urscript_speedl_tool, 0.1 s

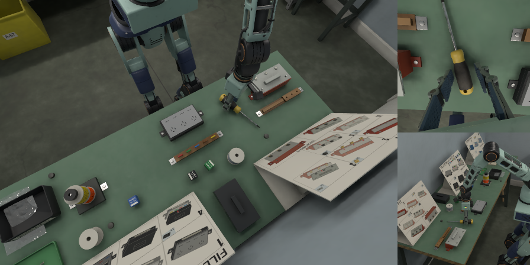R 163 667 366, 0 100 -1, -64 0 -77, 50. Base. Camera 701, 4 94 33, 100 -5 0

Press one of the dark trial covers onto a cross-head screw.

speedl(in_tool([0.004, 0.014, -0.207, 0.00, -0.01, 0.36]), a=5)
rq_move(162)
set_base([0.000, 0.000, 0.00])
